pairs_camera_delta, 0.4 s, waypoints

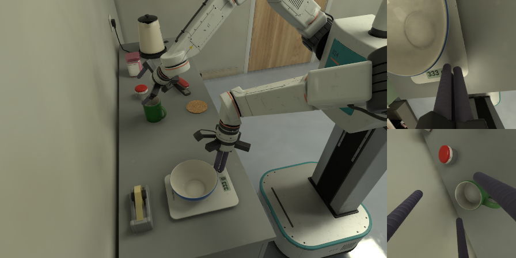R -185 -163 1036, -51 25 82, 84 -8 54, 116. L 84 130 851, -14 82 55, -18 -57 80, 8. Camera 1524, -4 -73 -68

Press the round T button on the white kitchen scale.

R: position x=+0 y=+0 z=+0 | L: position x=+0 y=+8 z=+7 rotation rx=+0.0 ry=+0.0 rz=+0.0 grip=-8
